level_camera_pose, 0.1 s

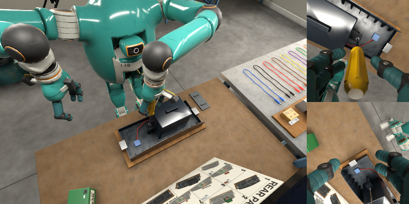R -235 434 259, 0 100 0, 4 0 100, 55, tips 0 -37 146, 12 35 147, -12 35 147. L 22 476 292, 0 100 1, -60 0 -80, 39, tips 0 29 146, 12 -27 147, -12 -27 147. Base. Camera 742, 5 83 55, 100 -6 0
R441608315500600500504500600055t500500500i500500500m500500500 L505619323500600501440500420039t500500500i500500500m500500500 B500500500

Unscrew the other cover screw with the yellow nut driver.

R441608315500600500504500600056 L505619323500600501409500459039
